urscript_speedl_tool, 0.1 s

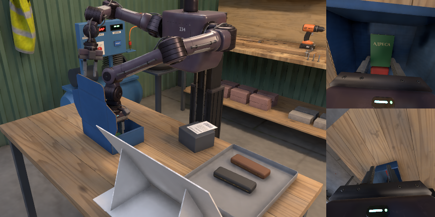R -361 426 1354, -8 98 -20, 90 16 41, 35. L -213 646 1128, 0 100 -1, -75 0 -66, 57. Base. Camera 666, 0 41 91, 100 -1 0

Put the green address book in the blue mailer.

speedl(in_tool([0.000, 0.000, 0.000, 0.00, 0.00, 0.00]), a=5) # right
rq_move(173) # right
speedl(in_tool([-0.004, -0.006, -0.002, 0.00, 0.00, 0.00]), a=5) # left
rq_move(92) # left
set_base([0.000, 0.000, 0.00])
